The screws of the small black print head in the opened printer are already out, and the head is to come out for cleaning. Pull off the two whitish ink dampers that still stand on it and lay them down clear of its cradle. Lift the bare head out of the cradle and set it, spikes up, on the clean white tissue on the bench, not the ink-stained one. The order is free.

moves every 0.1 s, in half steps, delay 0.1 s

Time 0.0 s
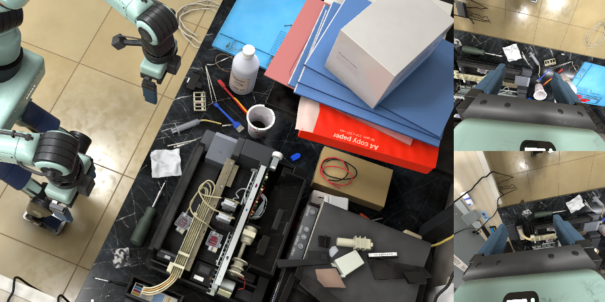C567 R448794344500600500536500593094e376748358 L488801418500600500536500593094e430753464

hold
R500494500 L500494500
R502480499e501478502 L502480499e500478500
R503460500e501456502 L502460499e501456502
R504440499e501436502 L504440499e501434502
R506432498e501430502 L506432498500500500500e502428503
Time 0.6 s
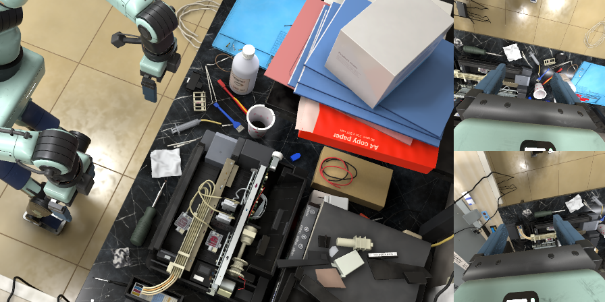C567 R448791344500600500536500593094e376746359 L488798418500600500536500593094e430750464

R503434498499500498500e500428500 L504434499e504426505
R500442500e496428498 L502442499e503424508
R498454501500500500500e493428498 L498454501e503422513
R496472501e493434495 L496472501e502428516
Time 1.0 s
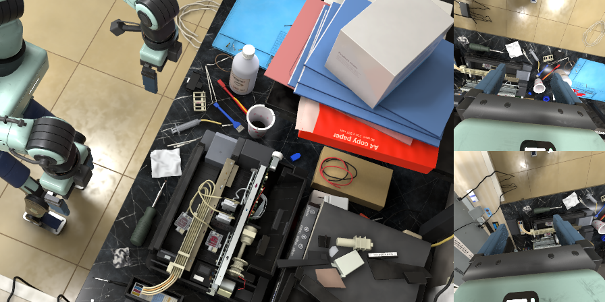C567 R449778344501600499536500593094e376730359 L488785418501600500536500593094e431734465

R496490501501500502500e493458498 L496490501e502454512
L496502501
hold
hold
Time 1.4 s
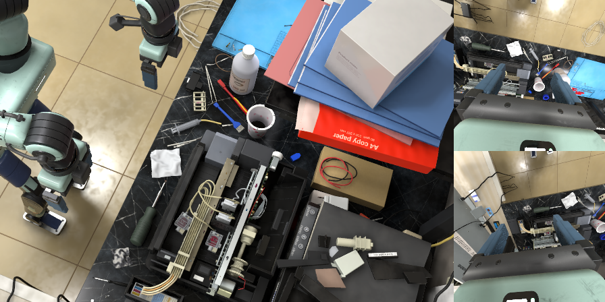C567 R449777344500600500536500593094e375725358 L488784418500600500536500593094e431728467

hold
hold
L513516482499500496460
L521532463496500488460
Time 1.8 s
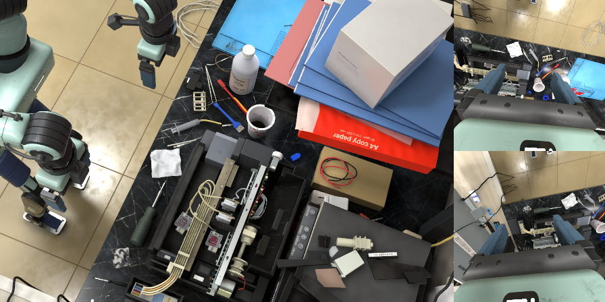C567 R449776344500600500536500593094e375725358 L488783418500600500536500593093e431728467

L534556437492500481460
L545568418490500475467
L552578405489500470500
L556580400488500469500
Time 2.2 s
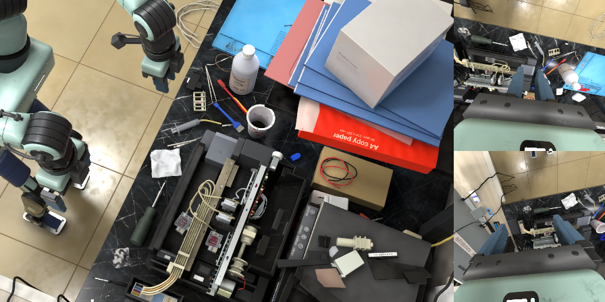C567 R448776344500600500536500593094e375725358 L493791409509599496536500593021e433730463

L557578396487500467500
L556576394485500466500
L559574391486500463500
L558572390486500463500
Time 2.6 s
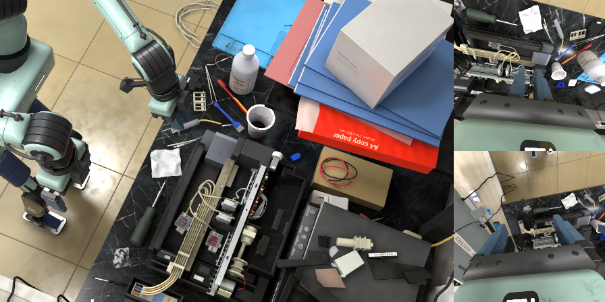C567 R448776344500600500536500593094e375725358 L503806389530595488536500593021e438737450

L558570390486500463500
L556568387486500463500
L554564385484500461500
L553562386484500461500
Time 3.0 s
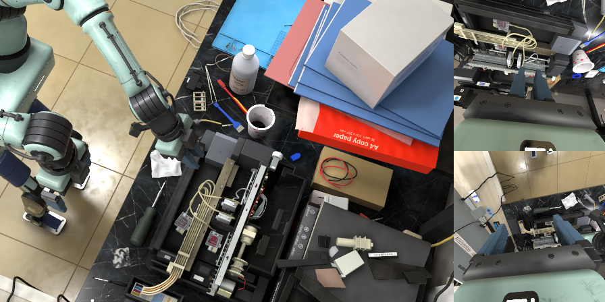C567 R448776344500600500536500593094e375725358 L512817372547586482536500593021e439743438

L550558396487500464500
L546554413489502470500
L541552439492500481500
L538548464
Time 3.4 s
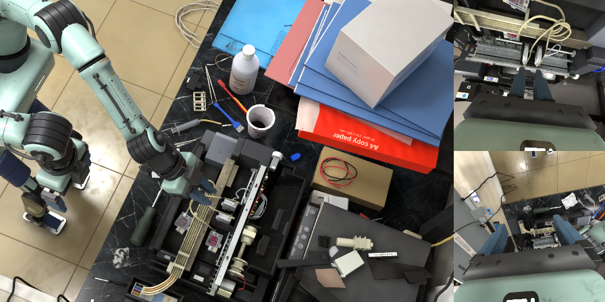C567 R448776344500600500536500593094e375725358 L521829353565572475536500593021e438760419

L527534486
hold
L504504499
hold
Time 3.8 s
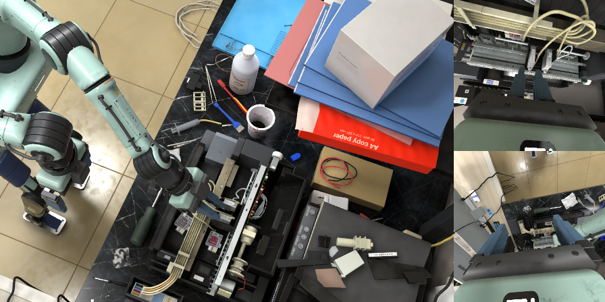C567 R448776344500600500536500593094e375725358 L525835350566570474536500593021e440766417

hold
L512512496
L523524490
L527534489
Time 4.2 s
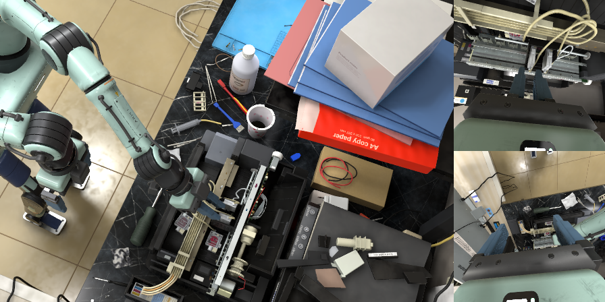C567 R448776344500600500536500593094e375725358 L526835349567570474536500593021e441769416

L525532490
L521524494
L515516496
L508508497
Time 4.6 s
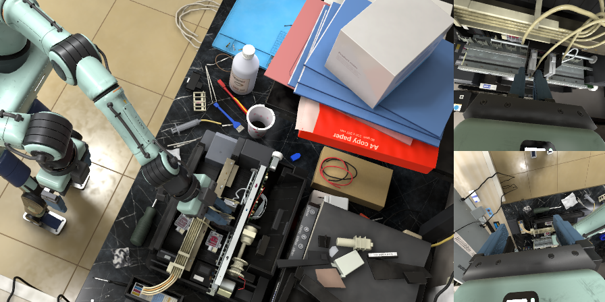C567 R448776344500600500536500593094e375725358 L530841348566570474536500593021e444777416

L504504499
L502502499
hold
hold
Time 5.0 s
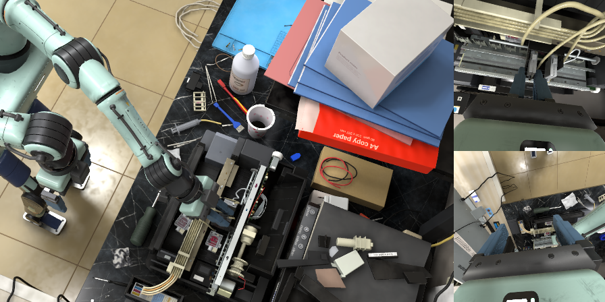C567 R448776344500600500536500593094e375725358 L531841347567570474536500593021e444778415

L500500500500502500487
hold
hold
hold
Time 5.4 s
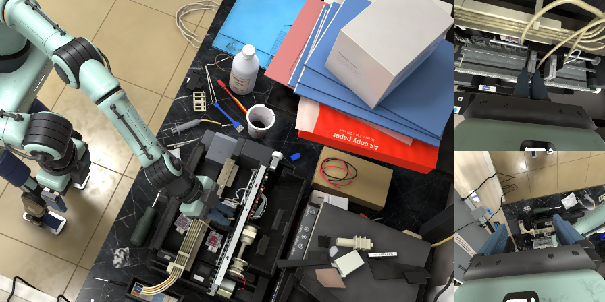C567 R448776344500600500536500593094e375725358 L531842347566570474537500593011e444778416

L500500500500500500496
L500500500500500500504
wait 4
R497522505508510504478 L500488500
R495544509517520509500 L500474500
R493564513527528512500 L500462500
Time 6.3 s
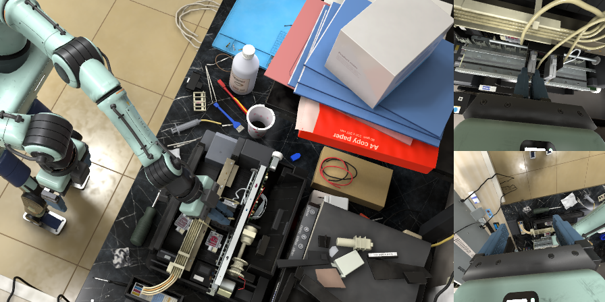C567 R448779345498600504541497591072e376725358 L531840347566570474537500593011e444777416

R495568517531532514500 L497456500
R497568518531534514500 L496448501
R501566520531534514500 L491438502502502499500
R505562519531532514500 L481440505502512499500
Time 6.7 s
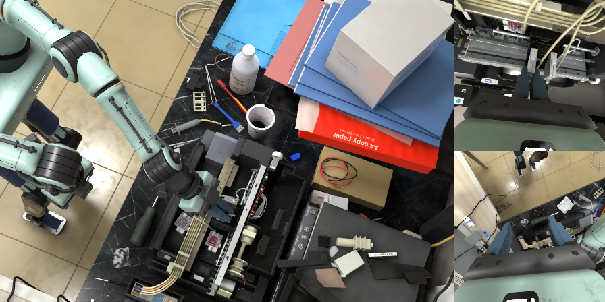C567 R447789347493598521556486582072e379727356 L531833347566570474537500593011e444774417

R508558517531532514500 L468452505500526500500
R514554517532534515500 L458468508500540500500
R517552515531534514500 L453484509500546500500
R521550514531534514500 L452492510500548500500
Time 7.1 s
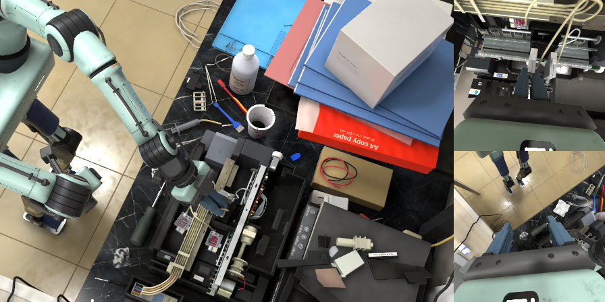C567 R449799350492591540572478565072e384731352 L525825348562570464551500586011e443762422

R524546511531534514500 L452496507498548501500
R529544510531534514500 L453496509498548501500
R532542508531534514500 L455496511500548500500
R535540505531534514500 L453496512500548500500
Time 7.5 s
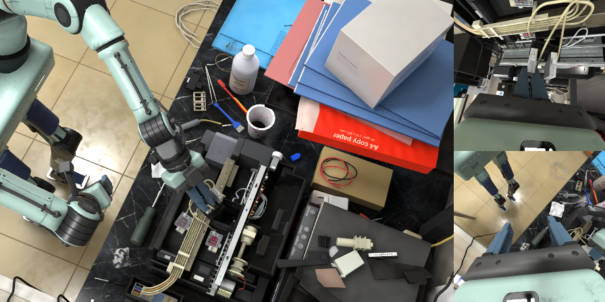C567 R454808353495580560587474541072e392739346 L516824350547570446576500566011e448754438

R537538501531532514500 L453496512500548500500
R542536498531532514500 L455498511500550500500
R545534495531534514500 L455498511500550500500
R549532491531534514500 L456500512498550501500
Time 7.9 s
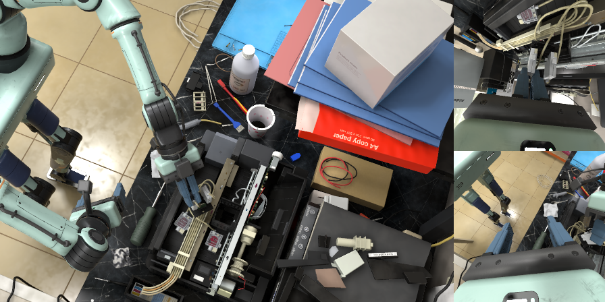C567 R461815352502567574595476519072e398748341 L508824352530570435591499541011e456757452

R551532487531534514500 L456500512498548501500
R553532483531534514500 L457500514498548501500
R555530479531534514500 L456500512500548500500
R558530474531534514500 L459500512500548500500
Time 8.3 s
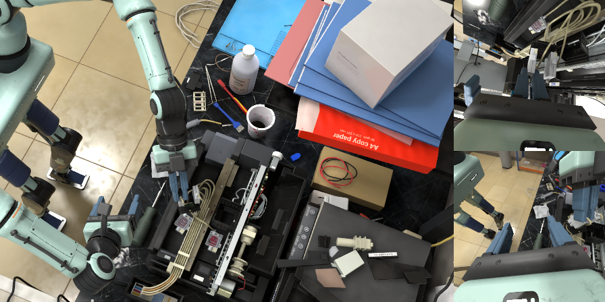C567 R470820350514552584598483495072e404759336 L500824355510570429599500514011e462766462

R560530470531534514500 L459502512500550500500
R563534467531534514500 L459504512500550500500
R565540469530532512500 L459504512500550500500
R560548485524528511500 L459504512500548500500
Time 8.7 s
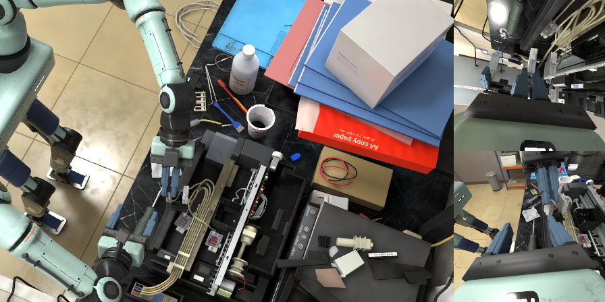C567 R479825345526540588597493475072e407770333 L494824357491570429599500488011e465772464

R549558504519520508500 L462502513498546501500e512544493
R536558523511512504500 L472502510498532501500
R525552531
R513534526
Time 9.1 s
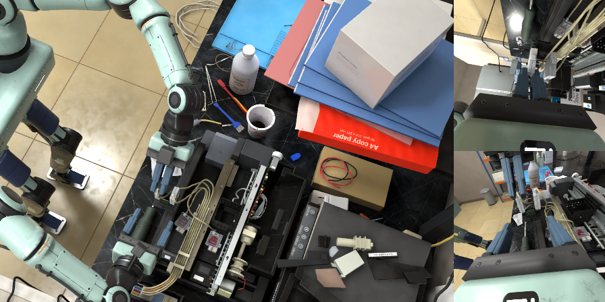C567 R488836346534531589593500464072e412785332 L488825359474569433593501464011e467780464

hold
hold
hold
hold
R507504522498500501497
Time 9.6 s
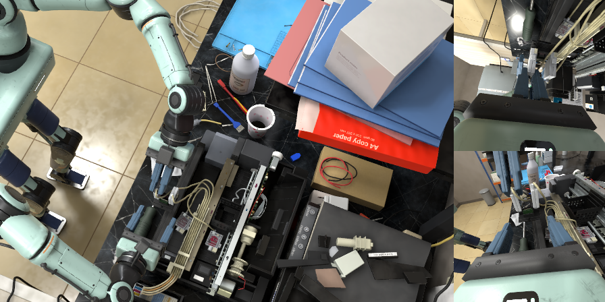C567 R489838348534531589593500464072e413785333 L488825359474570433593500464011e467780463

R516506543498500501497
R522508559
R520508553
R514506540
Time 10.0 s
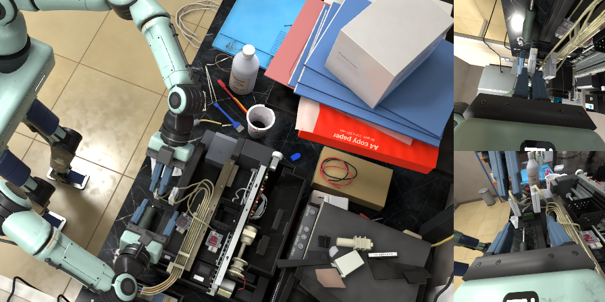C567 R491838354534532588593500464069e414784334 L488825359474570433593500464011e467780463

R510504525
R507502515
hold
hold
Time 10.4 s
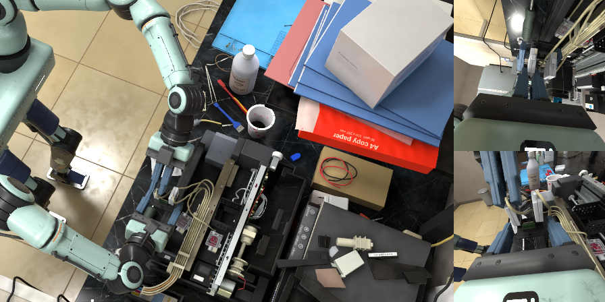C567 R493839359534532588593500464069e415782336 L488825359474570433593500464011e467780463

R500500500
R500500500500500500460
R500500500500500500460
R500500500500500500460
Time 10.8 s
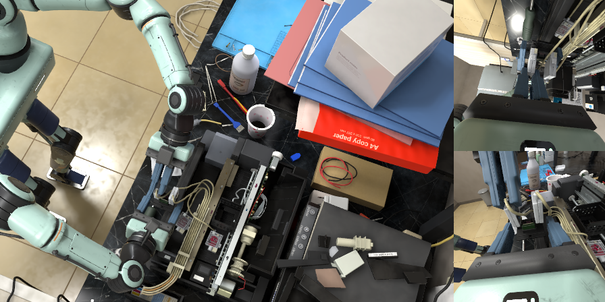C567 R493839360534532588593500464055e415782336 L488825359474570433593500464011e467780464

R500500500500500500490
R500500500500500500490
R500500500500500500490
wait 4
L500494500
L500488500
L500480500
L500472500
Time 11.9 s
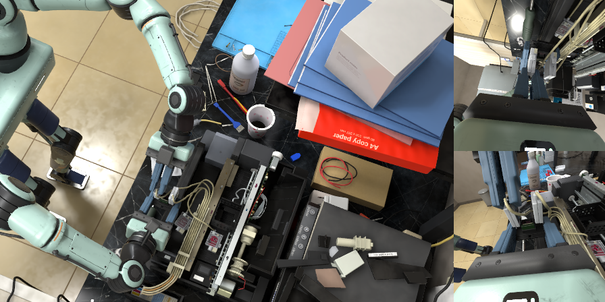C567 R493839360534532589593500464055e415782336 L488824359474570433593500464011e467780463

L500466500
L501470502
L500480500
hold
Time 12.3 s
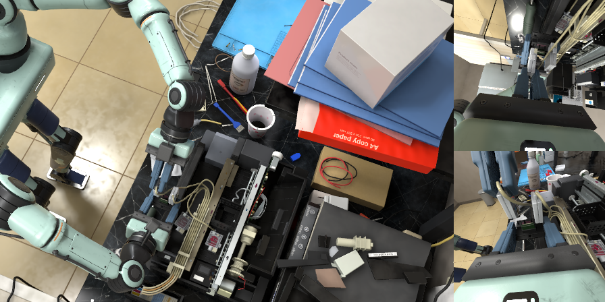C567 R493840360534532588593500464055e415783336 L488820359474570433593500464011e467777463

hold
hold
L508502519497488505500
L517500538493476511500
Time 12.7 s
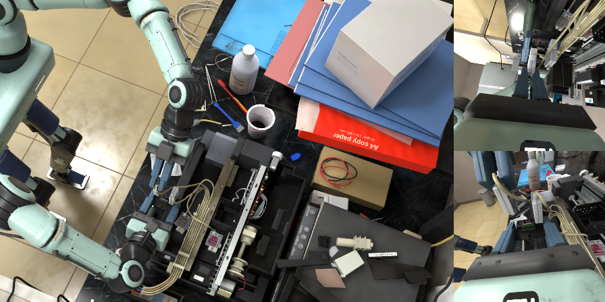C567 R493839360534532588593500464055e415783336 L488818359474569433594501465011e466776464

L528500554491464515500
L530500558490460516500
L534506552488458517500
L535508547488458517500
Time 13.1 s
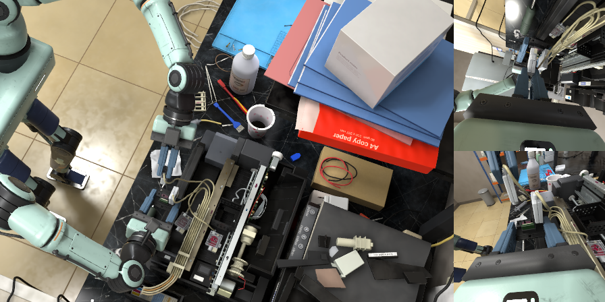C567 R493839360534532588593500464055e415783336 L493818367483564425598507484011e466775475

L536512538489458519500
L537512534489458519500
L536514530489458519500
L538514529488458517500
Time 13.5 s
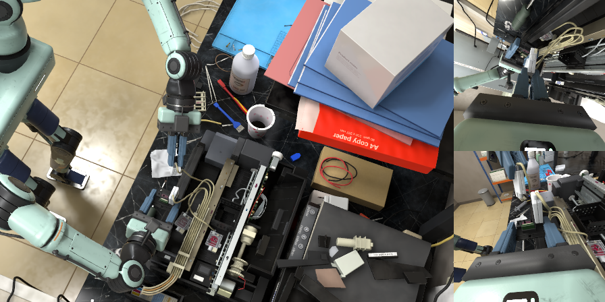C567 R493839360534532588593500464055e415783336 L500821375498557418598519511011e464773487

L538516529490458516500
L538518529490456516500
L536516530490456516500
L536516530489458519500
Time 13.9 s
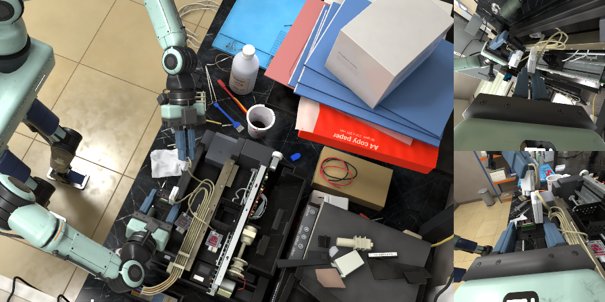C567 R493839360534532588593500464055e415783336 L506823379514552416589530534011e462771491

L536516530488458517500
L536516530489458519500
L534516529490458516500
L534516529490458516500
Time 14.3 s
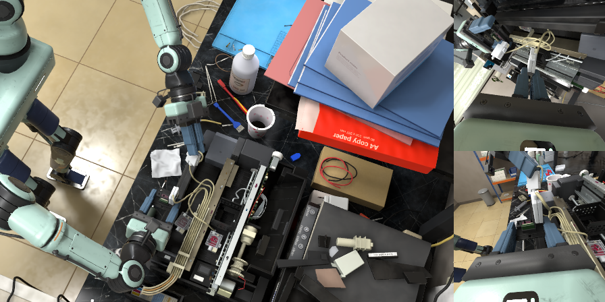C567 R493839360534532588593500464055e415783336 L512826384528549418576541550011e461768492

L534516529488458517500
L534518529489456519500
L534516529489456519500
L532516528490458516500
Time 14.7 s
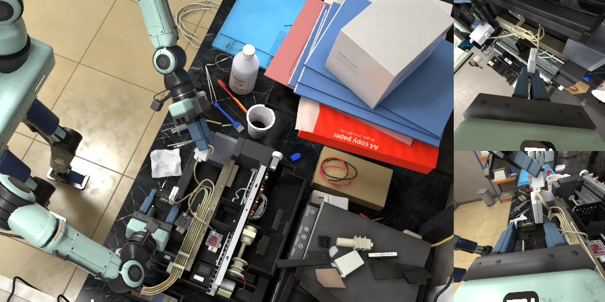C567 R493839360534532588593500464055e415783336 L518829389544548424556552564011e460764491

L532518531490458516500
L532520531490458516500
L531524529489458519500
L528530529489458519500
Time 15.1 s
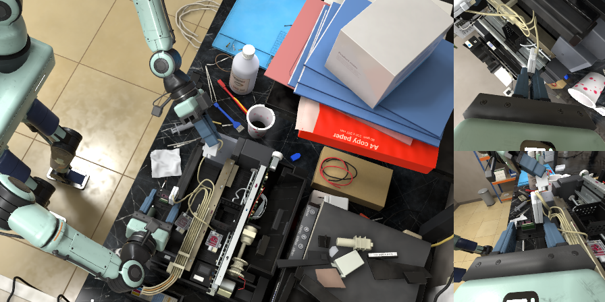C567 R493839360534532588593500464055e415783336 L524832394557548433533561572011e459761487

L522542528490462516500
L517552525493466513500
L511556520495476509500
L507546512497484505500
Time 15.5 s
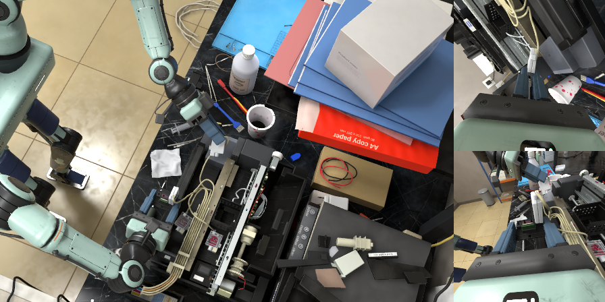C567 R493839360534532588593500464055e415783336 L528840399567551445509567573011e461763482

L502530509498492504500
L501514504498496501521
hold
hold
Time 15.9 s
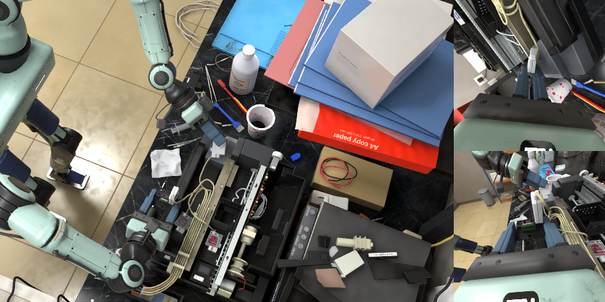C567 R493839360534532588593500464055e415783336 L528844400568551447505568573025e462765482

hold
hold
hold
hold
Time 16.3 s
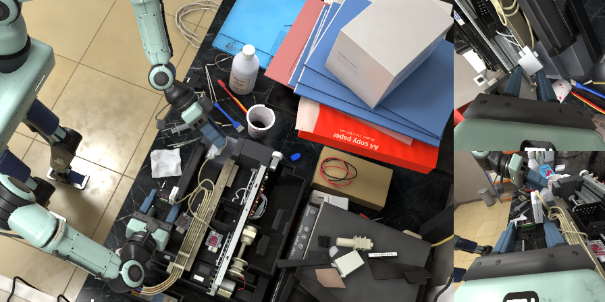C567 R493839360534532588593500464055e415783336 L528844400568551447505568573032e462766482

hold
L491484505502502499500
L483470511502504499489
L473454508503514495500
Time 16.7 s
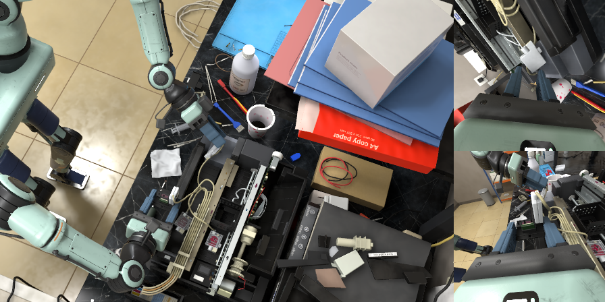C567 R493839360534532588593500464055e415783336 L527842401568551447506568573030e461763483

L470450504505522491500
L470456488510532487500
L474464477510538484500
L479472468510542484500
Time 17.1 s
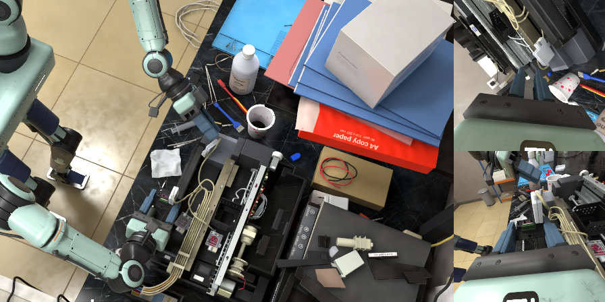C567 R493839360534532588593500464055e415783336 L522835400562549439523563574021e458758487

L483476465509542483500
L483478465512544483500
L483480465512544483500
L483478465512544483500
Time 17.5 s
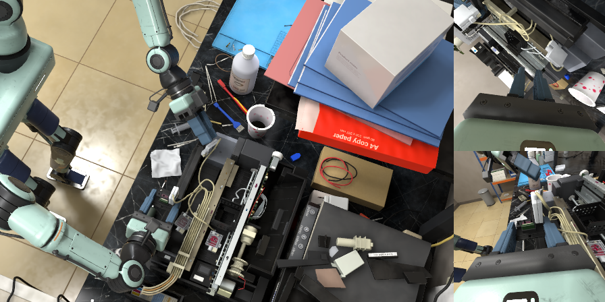C567 R493839360534532588593500464055e415783336 L519830394549548427548555569021e458761490

L481478467509542483500
L481478467509542483500
L479480468509542483500
L479480468512542483500
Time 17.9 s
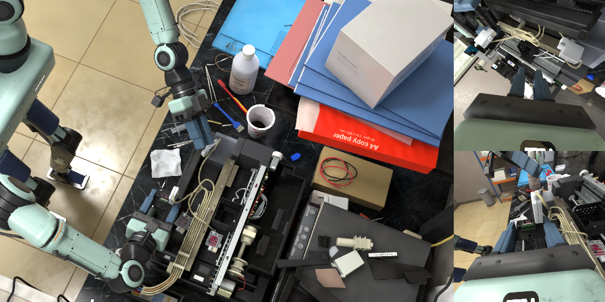C567 R493839360534532588593500464055e415783336 L515827388534548419569545556021e460767493

L479480468512542483500
L479478468512544483500
L479480468509544483500
L479482468509544483500
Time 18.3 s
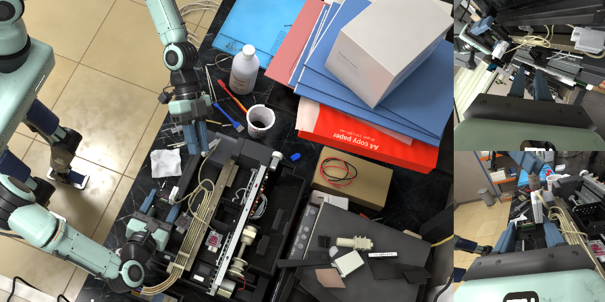C567 R493839360534532588593500464055e415783336 L512824383520551416584535542021e462771493

L479482468509542483500
L479482468512542483500
L479482468512542483500
L478486466512542483500
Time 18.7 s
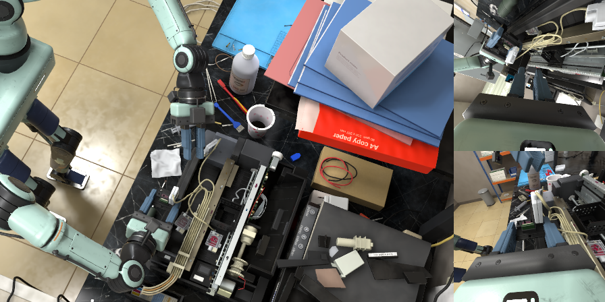C567 R493839360534532588593500464055e415783336 L509821378504555417595523520021e465777489

L479488463510542484500
L477494462512542483500
L476494460512544483500
L475500456511544481500
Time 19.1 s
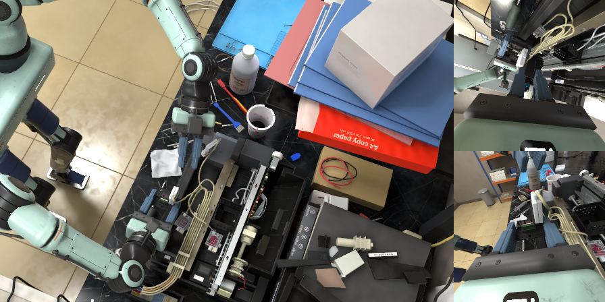C567 R493839360534532588593500464055e415783336 L504819371487562422599511493021e467780477

L475504453509542483500
L476510450510540484500
L477510455510536484500
L482506468507526489500
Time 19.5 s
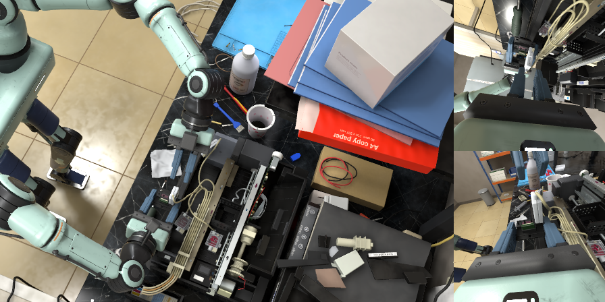C567 R493839360534532588593500464055e415783336 L500820362475568431595503469021e467782461

hold
hold
hold
hold
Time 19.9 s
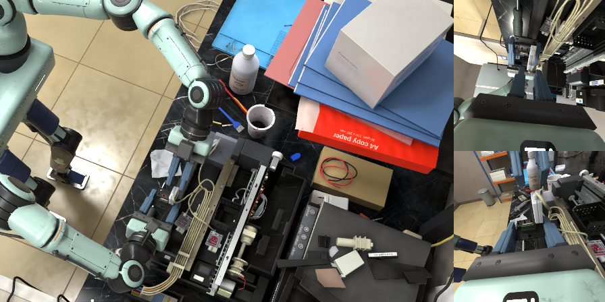C567 R493839360534532588593500464055e415783336 L499820361473569433593501463021e467782458

L496512488
L492522481
L490530475
L491524476
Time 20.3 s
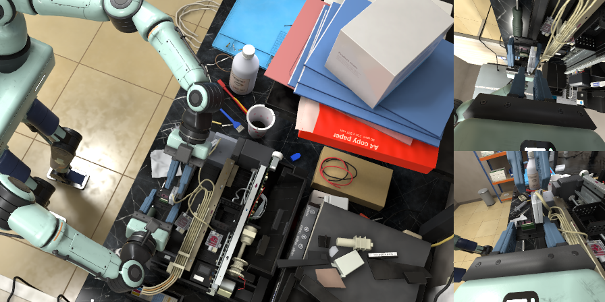C567 R493839360534532588593500464055e415783336 L498822359473569433593501463021e467783457

L493520482
L496512488
L498508494
hold
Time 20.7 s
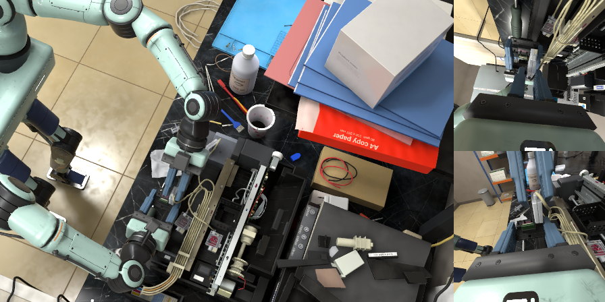C567 R493839360534532588593500464055e415783336 L497825356473569433593501464021e467785454

L499502498
hold
L500500500500500500487
hold
L500500500
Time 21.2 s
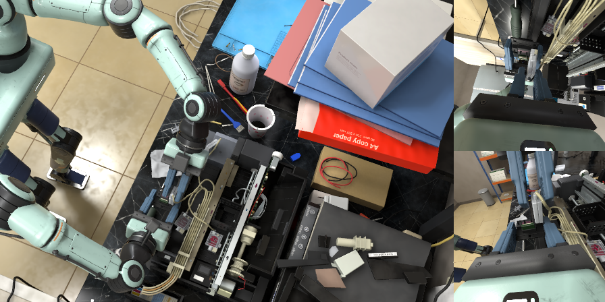C567 R493839360534532588593500464055e415783336 L497826355473569433593501464017e467785454

hold
hold
L500500500500500500496
L500500500500500500504
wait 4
R500502500 L500498500
R500506500 L500494500
R500510500 L500490500
R497514500 L500484500
R497516500 L498482501
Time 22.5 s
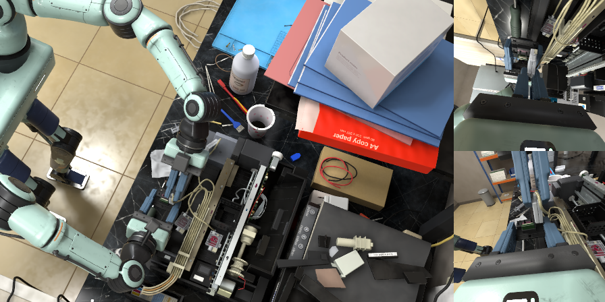C567 R494840360534532588593500464055e415783336 L497826355474570433593500464011e467785454

R500514500 L500484500
R500510500
hold
hold
